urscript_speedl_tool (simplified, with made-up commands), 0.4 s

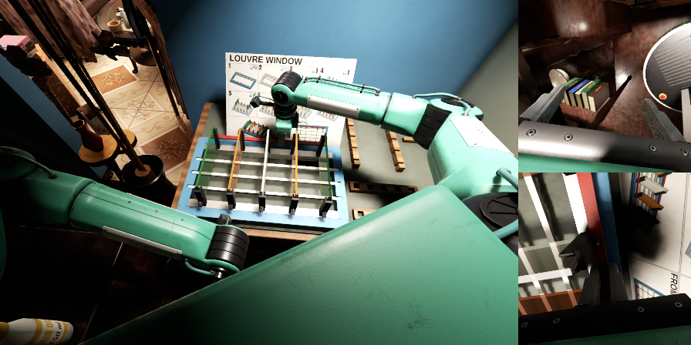R 75 628 561, -1 100 0, 9 0 100, 13. L -158 622 124, -48 87 -3, 82 44 -36, 110. Base. Head -24 56. Camera 713, 0 83 56, 100 0 0

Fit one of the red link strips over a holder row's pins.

right: speedl(in_tool([0.000, 0.000, 0.004, 0.00, 0.00, 0.00]), a=5)
right: rq_move(255)
left: speedl(in_tool([0.000, 0.000, 0.000, 0.00, 0.00, 0.00]), a=5)
left: rq_move(0)
set_base([0.000, 0.000, 0.000])
set_head([0.00, 0.00])
